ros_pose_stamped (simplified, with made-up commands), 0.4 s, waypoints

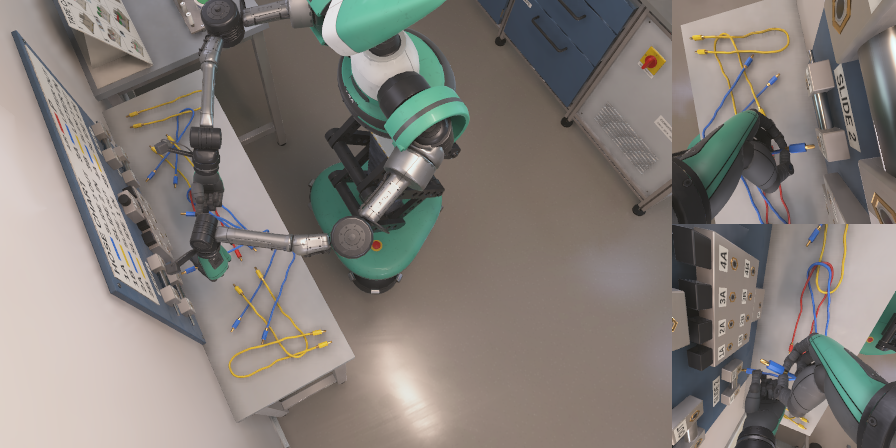R 594 69 999, 48 80 -37, 0 -42 -91, 0, tips 18 37 106, 19 52 107, 7 45 63, -10 43 56, -22 42 51. L 653 144 919, 39 -53 -76, 21 -75 63, 0, tips 18 -37 107, 19 -52 108, 7 -46 62, -10 -44 55, -22 -42 50. Base. Camera 498 672 2209, -15 -33 -93, -88 48 -2
right_pose: {position: {x: 0.5941, y: 0.0689, z: 0.9988}, orientation: {x: -0.817, y: 0.134, z: -0.209, w: 0.521}}
right_gripper: {position: 0.0000}
right_thumb: {thumb_x: 0.0185, thumb_y: 0.0372, thumb_z: 0.1056}
right_index: {index_x: 0.0192, index_y: 0.0522, index_z: 0.1067}
right_middle: {middle_x: 0.0066, middle_y: 0.0448, middle_z: 0.0626}
right_ring: {ring_x: -0.0100, ring_y: 0.0432, ring_z: 0.0558}
right_little: {little_x: -0.0218, little_y: 0.0416, little_z: 0.0509}
left_pose: {position: {x: 0.6530, y: 0.1437, z: 0.9186}, orientation: {x: 0.922, y: 0.167, z: 0.154, w: 0.313}}
left_gripper: {position: 0.0000}
left_thumb: {thumb_x: 0.0179, thumb_y: -0.0368, thumb_z: 0.1065}
left_index: {index_x: 0.0189, index_y: -0.0522, index_z: 0.1083}
left_middle: {middle_x: 0.0067, middle_y: -0.0456, middle_z: 0.0620}
left_ring: {ring_x: -0.0101, ring_y: -0.0439, ring_z: 0.0552}
left_little: {little_x: -0.0219, little_y: -0.0417, little_z: 0.0504}
base: {forward: 0.0000, left: 0.0000, turn_left: 0.000}

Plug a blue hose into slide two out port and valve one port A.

right_thumb: {thumb_x: 0.0209, thumb_y: 0.0582, thumb_z: 0.0921}
right_index: {index_x: 0.0240, index_y: 0.0322, index_z: 0.0920}
right_middle: {middle_x: 0.0066, middle_y: 0.0446, middle_z: 0.0627}
right_ring: {ring_x: -0.0102, ring_y: 0.0435, ring_z: 0.0556}
right_little: {little_x: -0.0211, little_y: 0.0408, little_z: 0.0516}
left_pose: {position: {x: 0.6542, y: 0.1436, z: 0.9179}, orientation: {x: 0.915, y: 0.223, z: 0.150, w: 0.302}}
left_gripper: {position: 0.0003}
left_thumb: {thumb_x: 0.0191, thumb_y: -0.0487, thumb_z: 0.0997}
left_index: {index_x: 0.0220, index_y: -0.0406, index_z: 0.1006}
left_middle: {middle_x: 0.0067, middle_y: -0.0457, middle_z: 0.0622}
left_ring: {ring_x: -0.0103, ring_y: -0.0438, ring_z: 0.0546}
left_little: {little_x: -0.0214, little_y: -0.0416, little_z: 0.0507}
